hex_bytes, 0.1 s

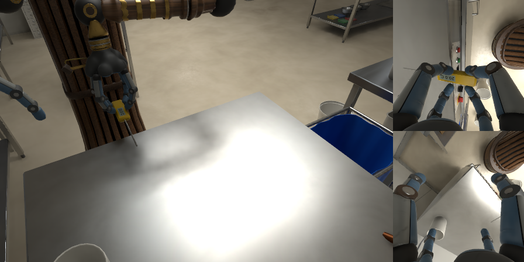R -437 328 383, 0 100 0, 88 0 48, 195, tips 0 -110 179, 109 0 179, 0 109 179, -109 0 179. L -265 490 692, 12 96 -24, -94 18 28, 48, tips 0 35 178, 32 2 178, -3 -33 178, -37 0 177. Camera 1602, -1 66 75, 100 2 0

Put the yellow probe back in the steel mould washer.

80080180080080080000080080080080080080080080080080080080088D706853800800800D4F800800800800800800800800800800800800
